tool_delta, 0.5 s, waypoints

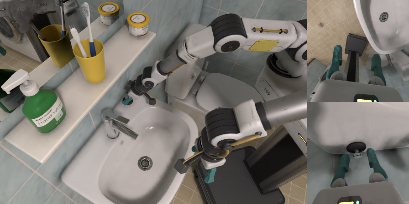R -94 776 582, -52 85 13, -24 0 -97, 42. L 147 563 207, 0 100 0, -28 0 96, 72. Camera 1665, 2 81 58, 100 -3 0

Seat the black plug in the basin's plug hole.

R500500499500500500458 L500500500500500500500
